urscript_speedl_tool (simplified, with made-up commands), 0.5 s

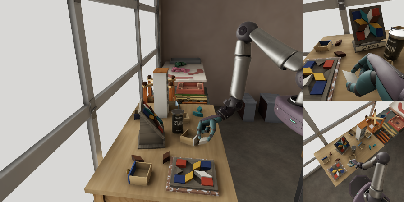R 239 549 918, -31 74 -60, -89 0 45, 15, tips 15 24 124, 16 65 125, 7 44 67, -10 41 59, -21 40 54. Base. Camera 628, -1 35 94, 100 4 0

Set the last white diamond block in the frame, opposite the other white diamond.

speedl(in_tool([0.148, 0.081, 0.009, -0.48, 0.03, 0.49]), a=5)
rq_move(253)
set_thumb([0.000, 0.000, 0.000])
set_index([0.000, 0.000, 0.000])
set_middle([0.000, 0.000, -0.005])
set_ring([0.000, 0.001, -0.002])
set_little([-0.001, 0.003, -0.005])
set_base([0.000, 0.000, 0.000])
